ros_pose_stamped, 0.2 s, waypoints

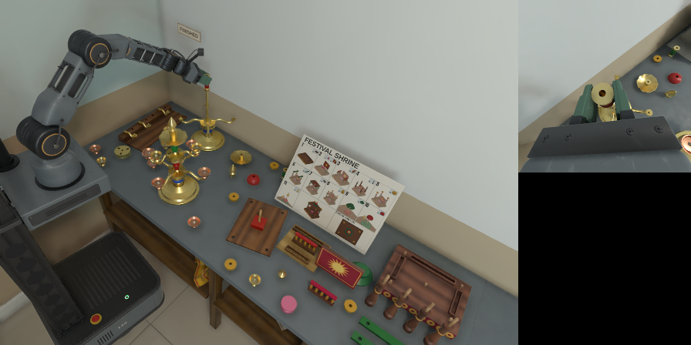R 732 29 1108, 77 -33 -55, -39 -92 0, 27. Base. Camera -99 -1030 1879, 55 46 -70, 71 -70 9
pose: {position: {x: 0.7316, y: 0.0291, z: 1.1080}, orientation: {x: 0.862, y: -0.175, z: 0.465, w: 0.097}}
gripper: {position: 0.0274}
base: {forward: 0.0000, left: 0.0000, turn_left: 0.000}

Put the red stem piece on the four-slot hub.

pose: {position: {x: 0.7316, y: 0.0292, z: 1.0640}, orientation: {x: 0.862, y: -0.175, z: 0.465, w: 0.098}}
gripper: {position: 0.0233}
